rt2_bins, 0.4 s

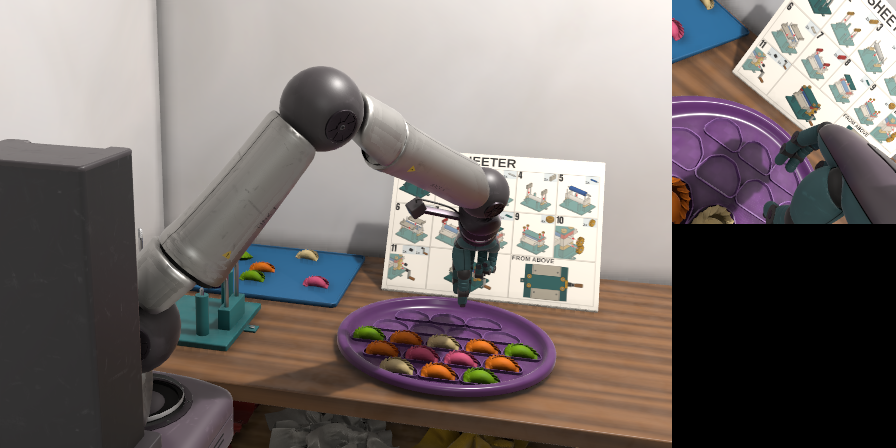R 517 -381 82, 0 0 -100, 100 6 0, 40, tips 15 19 124, 24 74 126, 6 74 125, -10 41 66, -21 39 60. Base. Camera -701 -413 547, 94 20 -28, 22 -98 3

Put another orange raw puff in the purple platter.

0 160 194 129 128 128 138 147 128 128 128 128 128 128 128 128 128 128 128 128 128 128 128 128 128 128
